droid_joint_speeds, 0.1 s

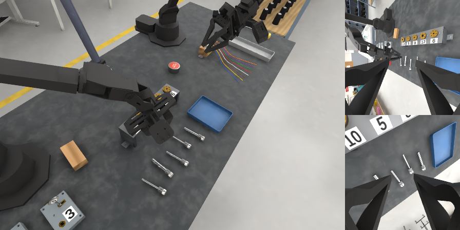R joints 43 8 103 2 46 71, 396 -152 123, 27 29 -92, 44 81 39, 39. L joints 31 28 52 51 91 22, 413 73 289, -33 -71 -62, 10 63 -77, 46. Camera 556 -455 637, -24 56 -79, 87 48 8

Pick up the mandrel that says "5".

[0.26, 0.62, -0.42, -0.72, 0.00, -0.14, 0.45, 0.00, 0.02, -0.04, -0.01, 0.02, 0.00, 0.30]
